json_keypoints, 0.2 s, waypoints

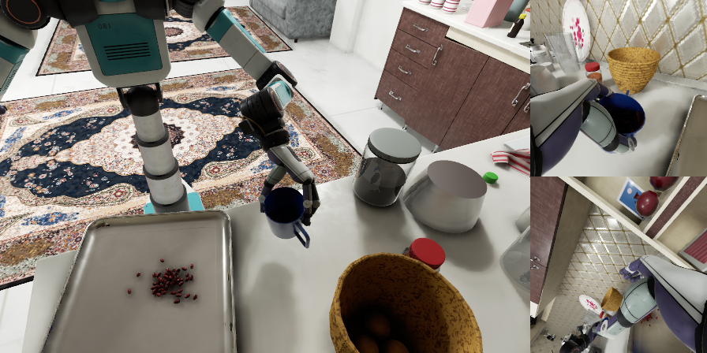R 497 -231 305, 26 96 12, 97 -26 -4, 93, tips 15 -10 122, 21 103 119, 4 105 123, -13 105 119, -28 101 98. L 679 230 124, 45 -40 -80, -70 -71 -4, 74, tips 16 -5 123, 21 -97 121, 4 -90 123, -13 -87 119, -28 -88 105. Camera 1015 35 595, -66 29 -69, 37 93 4
{"right": {"points": [465.5, -346.2, 291.2, 442.2, -216.6, 307.3, 551.4, -245.7, 302.9], "thumb": [14.8, -9.7, 122.0], "index": [21.3, 103.4, 119.1], "middle": [3.9, 105.1, 122.9], "ring": [-12.6, 105.4, 119.5], "little": [-28.4, 101.5, 98.4]}, "left": {"points": [624.2, 278.4, 219.7, 645.8, 197.1, 122.2, 711.6, 263.7, 126.1], "thumb": [15.6, -4.6, 122.8], "index": [20.6, -96.6, 121.0], "middle": [3.8, -90.1, 123.1], "ring": [-12.8, -87.3, 119.5], "little": [-27.9, -87.8, 104.7]}}

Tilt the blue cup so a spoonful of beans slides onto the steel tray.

{"right": {"points": [463.9, -348.6, 291.0, 440.8, -219.0, 307.2, 549.9, -248.3, 302.9]}, "left": {"points": [613.2, 289.5, 215.2, 656.0, 215.4, 122.2, 701.5, 279.9, 125.3], "thumb": [17.5, -44.6, 112.8], "index": [20.5, -78.4, 123.4], "middle": [3.9, -74.5, 121.0], "ring": [-12.3, -82.6, 119.5], "little": [-27.9, -87.8, 104.8]}}
